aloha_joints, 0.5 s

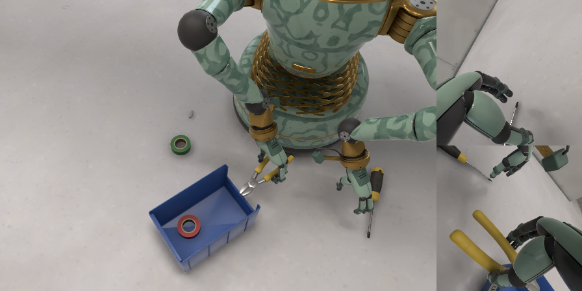R joints 107 8 36 118 23 33 -85, 334 -18 147, 6 -13 -99, 55 83 -8, 45, tips 13 10 105, 19 68 105, 4 68 105. L joints 92 29 39 121 44 81 -20, 339 195 119, 1 -1 -100, -65 -76 0, 57, tips 13 -4 104, 18 -74 105, 3 -73 105. Torso joints 14. Camera 764 -18 944, -49 -15 -86, -32 95 1
[1.614, 0.502, 0.684, 2.109, 0.767, 1.412, -0.348, 0.70, 0.013, -0.004, 0.104, 0.018, -0.074, 0.105, 0.003, -0.073, 0.105, 1.866, 0.143, 0.630, 2.055, 0.405, 0.580, -1.485, 0.56, 0.013, 0.010, 0.105, 0.019, 0.068, 0.105, 0.004, 0.068, 0.105, 0.014]

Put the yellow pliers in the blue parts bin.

[1.614, 0.502, 0.684, 2.109, 0.767, 1.412, -0.348, 0.70, 0.013, -0.005, 0.104, 0.018, -0.074, 0.105, 0.003, -0.073, 0.105, 2.170, 0.146, 0.335, 1.854, 0.401, -0.080, -1.659, 0.38, 0.015, 0.041, 0.097, 0.018, 0.047, 0.101, 0.004, 0.057, 0.103, 0.014]
